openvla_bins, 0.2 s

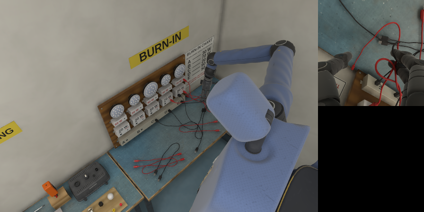R 352 -85 1810, -2 63 78, -20 76 -62, 92, tips 0 -58 177, 15 57 178, -15 56 178. Base. Camera 1424, -8 -68 -73

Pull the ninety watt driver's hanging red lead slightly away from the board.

129 127 127 128 128 128 155 128 128 128 128 127 128 128 128 128 128 128 128
